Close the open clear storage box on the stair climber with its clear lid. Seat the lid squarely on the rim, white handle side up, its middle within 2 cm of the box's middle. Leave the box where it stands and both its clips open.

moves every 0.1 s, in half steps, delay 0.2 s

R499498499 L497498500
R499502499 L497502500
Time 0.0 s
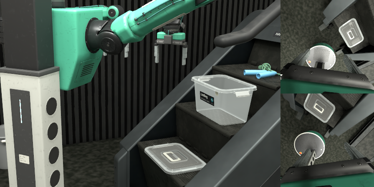C515 R534571646500600500592500461110e552494558 L470578725500600499592500462110e381532752

R496514498e503516503 L499514499e501516499
R496528498e503532503 L497528497e501532499
R497540500e503544503 L499542499e500544500
R499550499e505548506 L497550500e500550500
R499552499e505548506 L497552500e500550500
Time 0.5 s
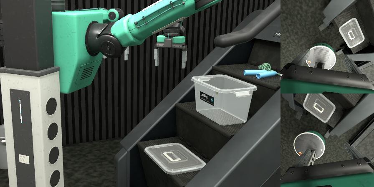C515 R534576646500600500592500461110e552498558 L470582725500600499592500461110e381536752

R499544499e503544503 L499544499e500546500
R497540500e503544503 L499540499e501544499
R496538498e503546503 L497540497e501544499
R496540498e503546503 L497540500e500544500
R499542499e503544503 L497542500e500544500
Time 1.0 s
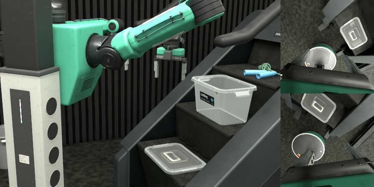C515 R534588646500600500592500461110e553509559 L470594725500600499592500462110e381548752

R499542499e503542503 L497540500e500544500
R499538499e501542501 L499538499e501542499
R499530499e500542500 L499530499e501538499
R499516499e499530499 L499518499e501526499
hold
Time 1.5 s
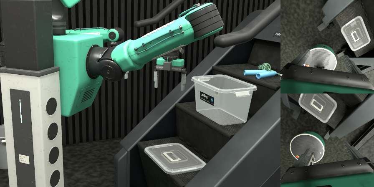C515 R534600646500600500592500461110e553521558 L470606725500600499592500462110e381559752

hold
hold
hold
hold
R500518497501496499496
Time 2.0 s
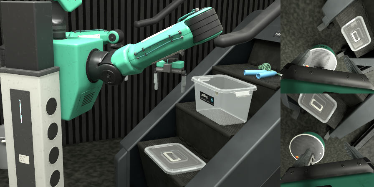C515 R534601646500600500592500461110e552524558 L470608725500600499592500462110e381562752

R506540495501490499488
R512568495504484499500
R514590498506480500491
R515600508507478499500
R515602522506478497492 L497498500
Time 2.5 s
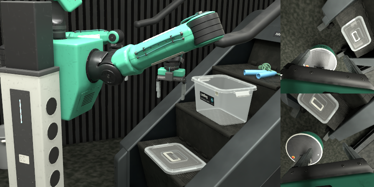C515 R536612646500600502595500468089e554527558 L470608725500600499592500462110e381562752

R513600537506478497500
R512596549504478499492
R512592557506478497500
R510588564506478497493
R510584570506480497500
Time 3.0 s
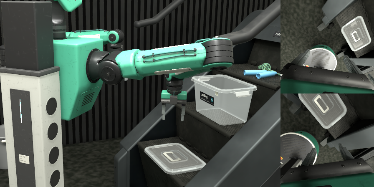C515 R541640654500600506599501489073e567549567 L470608725500600499592500462110e381562752

R510582575506480497492
R510578578506480497500
R508576582506480500493
R510574584506480500500
R510572584506480497491
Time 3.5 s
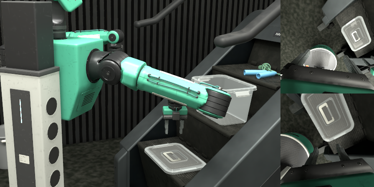C515 R543663673499600510600500508051e569595577 L470608725500600499592500461110e381562752

R510572584506478497500
R511570585507478499492
R512572584506478500500
R515572581506478500497
R517568571504484499500
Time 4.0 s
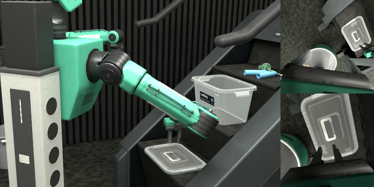C515 R546683695496599513596500527034e562620594 L470608725500600499592500462110e381562752

R518562557504490499500
R515548540
R513534526501498499500
R509516513
hold
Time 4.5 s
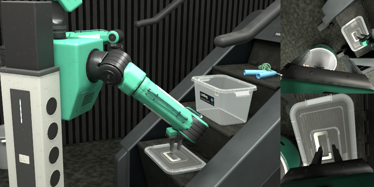C515 R549700710493599515592501538031e555631609 L470608725500600499592500462110e381562752

hold
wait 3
R497496500
R497494500
hold
hold
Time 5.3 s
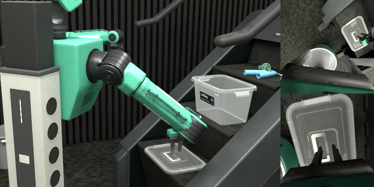C515 R550702711494599515592500538031e555632611 L470608725500600499592500462110e381562752

hold
R499500499
R499504496
R497508494
R499508493500502500500
R497508494
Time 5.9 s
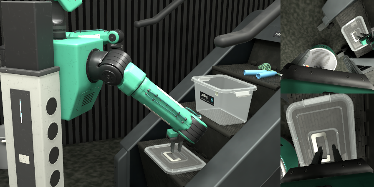C515 R550702711494599515592500538031e555632611 L470608725500600499592500462110e381562752

R497508494
R499508496
R500508497
R499508499
R499508499
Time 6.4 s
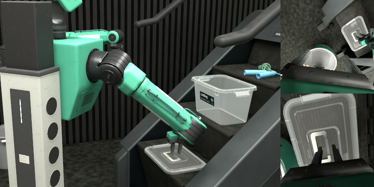C515 R550705710494599515593500537031e554632610 L470608725500600499592500462110e381562752

R499508499
R500508500
R499508501
R499508501
R499508499
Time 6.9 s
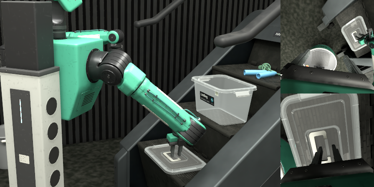C515 R550708710494599515593500537031e553633610 L470608725500600499592500462110e381562752

R499508499
R499498499
hold
hold
hold
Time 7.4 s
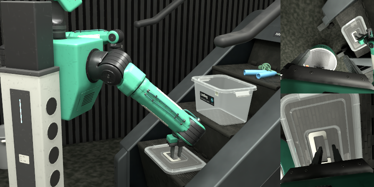C515 R550709710494599515593500537031e553634610 L470608725500600499592500462110e381562752

hold
hold
R499496499
R499496499501502499469
hold
R500496500500500500500
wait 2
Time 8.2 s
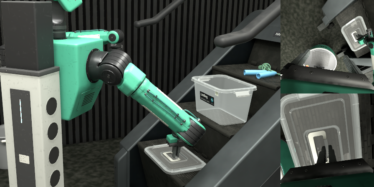C515 R550709710494599516593500537009e553634610 L470608725500600499592500462110e381562752

hold
R499478499
R499456499
R499436499
R497422497
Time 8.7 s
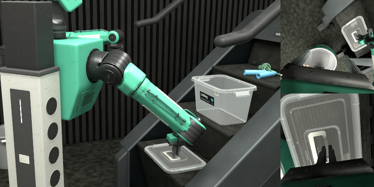C515 R550708709494599515593500537009e553634610 L470608725500600499592500462110e381562752

R495408494
R493396490
R492390491500502500500
R492388491
R493390490
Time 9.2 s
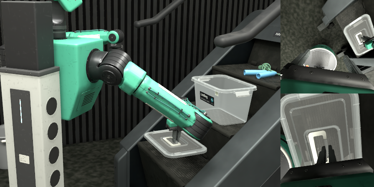C515 R549684708494599516593500537009e559626607 L470608725500600499592500462110e381562752

R495390488
R497388491
R499388493
R499388496
R502388496500502500500
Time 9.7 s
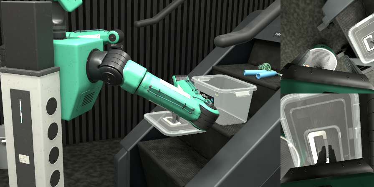C515 R548655706495599516593499536009e565617606 L470608725500600499592500462110e381562752

R503388497
R503390497
R503390497e522442523
R503390497e529416517
R513390499e528408510
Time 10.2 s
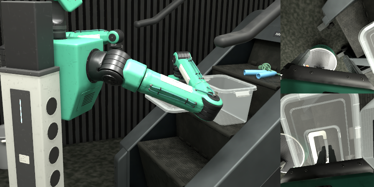C515 R549629705495599516594499535009e569608611 L470608725500600499592500462110e381562752

R525396504e519416515
R549410515e510440523
R571430524500500500500e508450520
R587462532e503466524
R596484536e499484528
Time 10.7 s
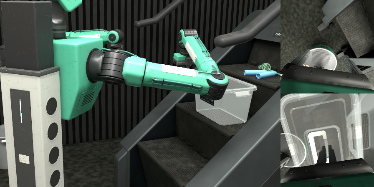C515 R557600707494599516593500536009e575587615 L470608725500600499592500462110e381562752

R598502538e496496534
R600510538e494498538
R600514538e493498545
R598514538e491494552
R588512536
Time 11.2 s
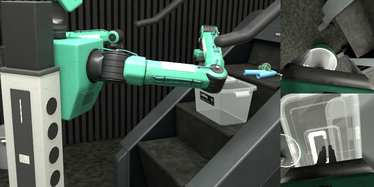C515 R583599716493599516593501536009e575582622 L470608725500600499592500461110e381562752

R577512530
R564514525
R553514522
R542512519499500496500
R532510514
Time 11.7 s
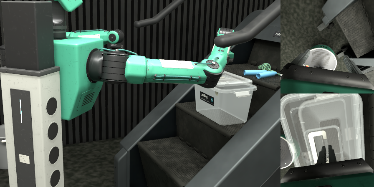C515 R604603725493598516593501536009e572579634 L470608725500600499592500462110e381562752

R517506506
R504502502
hold
hold
R497496500
hold
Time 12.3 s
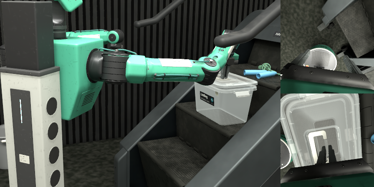C515 R610605727494599515593500536009e570578640 L470608725500600499592500462110e381562752

R499496499501500501500
R499498499
R500500500501500501500
R501502501501500501500
R500504500
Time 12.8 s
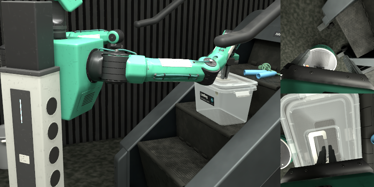C515 R610605727493599516593500536009e570578640 L470608725500600499592500462110e381562752

R499506499
R497506497
R497506497
R497506500
R497506500
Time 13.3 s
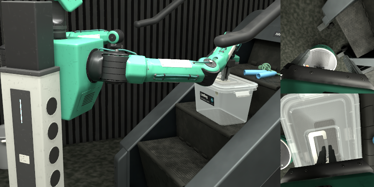C515 R611608728493598516593501536009e570579641 L470608725500600499592500462110e381562752

R496506498
R497506497
R499506499
R499496499
hold
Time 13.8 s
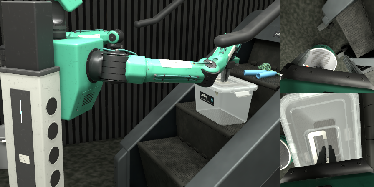C515 R611609728493598517593501536009e570580640 L470608725500600499592500462110e381562752

hold
R496496498
hold
hold
R499498499500500500517
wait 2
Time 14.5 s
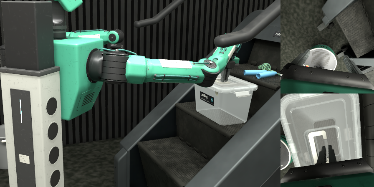C515 R611609728493598516593501536009e570580640 L470608725500600499592500462110e381562752

hold
R496492498
R497476500
R492458500500500500509
R477444502
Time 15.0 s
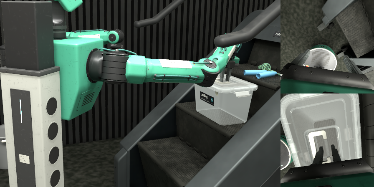C515 R611609728493598516593501536026e570580640 L470608725500600499592500462110e381562752

R457442504500500500509
R430452507
R409466511500500500510
R399472512
R399472512501500501509e500502500
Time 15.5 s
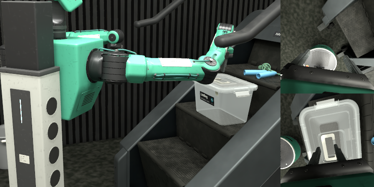C515 R600596729493598516593501536053e570577641 L470608725500600499592500462110e381562752

R406474511e503484497
R418476508500500503503e500486503
R437482506e498490507
R457488504e498492504
R482494501
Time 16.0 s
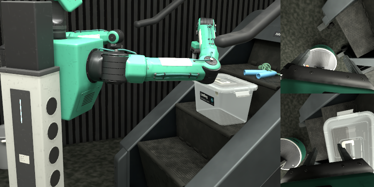C515 R579590732493598517594500535066e571576639 L470608725500600499592500461110e381562752

hold
hold
hold
hold
hold
R496496498
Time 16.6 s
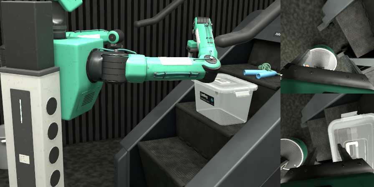C515 R574589733492598517593501536066e571575639 L470608725500600499592500462110e381562752

hold
R496498498
R496498498
hold
hold
hold
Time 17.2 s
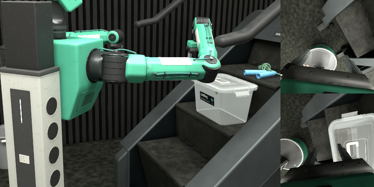C515 R573589733492598517593501536066e571575639 L470608725500600499592500462110e381562752

hold
hold
hold
hold
hold
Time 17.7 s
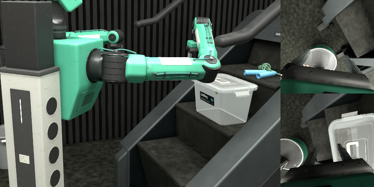C515 R573589732492598517593501536066e571575639 L470608725500600499592500462110e381562752

done
